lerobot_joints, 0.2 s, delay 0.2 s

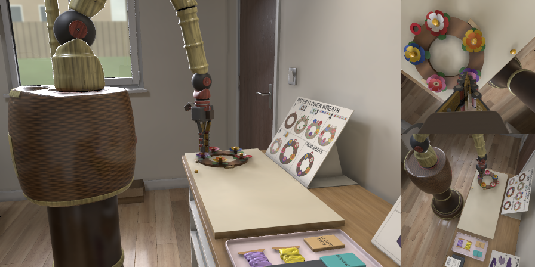R joints -6 28 48 91 -1 13 67, 496 47 75, 0 0 -100, -87 -50 0, 0. Torso joints 407. Base. Camera -34 -1180 445, 38 90 -22, 92 -39 -2
{"j1.pos": -5.7, "j2.pos": 28.1, "j3.pos": 48.2, "j4.pos": 90.9, "j5.pos": -0.8, "j6.pos": 12.5, "j7.pos": 66.6, "grip.pos": 0, "t1.pos": 406.5, "forward.pos": 0.0, "left.pos": 0.0, "turn_left.pos": 0.0}

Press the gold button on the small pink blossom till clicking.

{"j1.pos": -5.7, "j2.pos": 27.5, "j3.pos": 48.1, "j4.pos": 91.3, "j5.pos": -0.8, "j6.pos": 12.7, "j7.pos": 66.4, "grip.pos": 0, "t1.pos": 406.1, "forward.pos": -0.1, "left.pos": -0.2, "turn_left.pos": 0.0}
